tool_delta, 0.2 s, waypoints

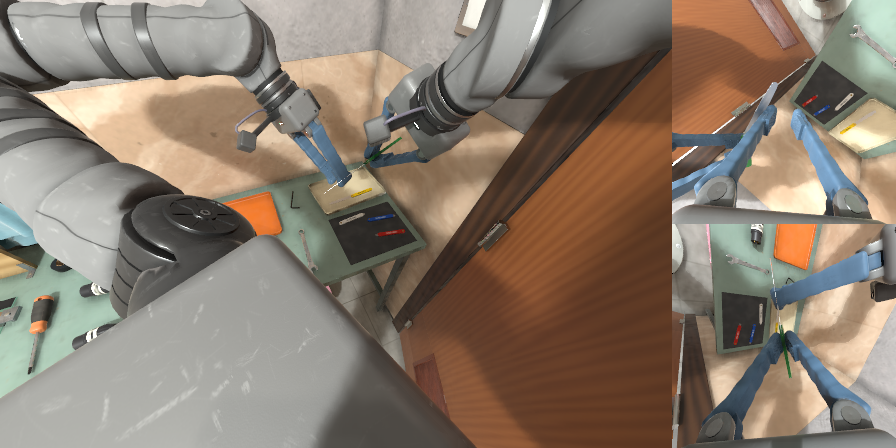R 74 247 355, -30 80 53, -58 -59 56, 3. L 3 294 354, 55 82 -14, -51 47 72, 24. Camera 638, 0 79 62, 100 0 0

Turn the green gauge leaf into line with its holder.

R500500500500500500497 L510485480501501499501
